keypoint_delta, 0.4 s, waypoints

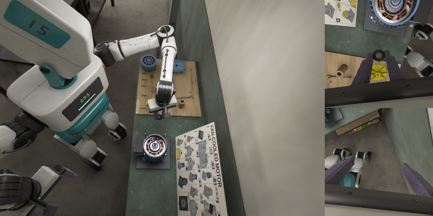R -285 661 7, 0 100 0, -52 0 -86, 128. L 62 813 377, 0 100 1, -95 0 -32, 33. Base. Camera 1019, 8 88 46, 100 -9 0

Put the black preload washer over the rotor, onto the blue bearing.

R500500500500501500500501500 L484464344502500514498500480
